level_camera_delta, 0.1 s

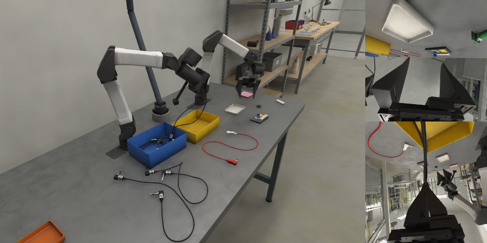R 95 426 1011, 69 62 38, -50 3 87, 2. L 371 541 1276, -5 62 -78, 100 3 -3, 75. Camera 1474, -1 48 88, 100 1 0

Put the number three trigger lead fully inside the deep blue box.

R473498506496489504498 L500500500500500500500
